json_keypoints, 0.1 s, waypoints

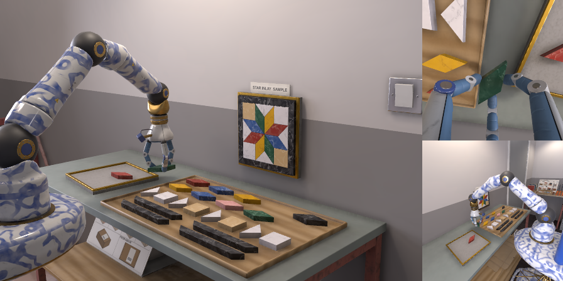R 588 123 67, 0 -1 -100, 35 94 -1, 40, tips 0 -30 147, 24 13 146, -23 13 146. Base. Camera -325 -1110 491, 67 71 -22, 73 -69 -2
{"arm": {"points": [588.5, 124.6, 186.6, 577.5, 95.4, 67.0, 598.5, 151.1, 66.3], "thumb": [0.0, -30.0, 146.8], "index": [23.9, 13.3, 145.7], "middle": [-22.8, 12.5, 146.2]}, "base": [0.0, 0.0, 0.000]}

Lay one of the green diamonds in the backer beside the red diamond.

{"arm": {"points": [573.7, 203.2, 183.5, 570.3, 179.1, 63.8, 575.2, 224.4, 63.3], "thumb": [0.0, -18.7, 142.9], "index": [18.9, 5.5, 142.7], "middle": [-17.6, 4.9, 143.2]}, "base": [0.0, 0.6, 0.000]}
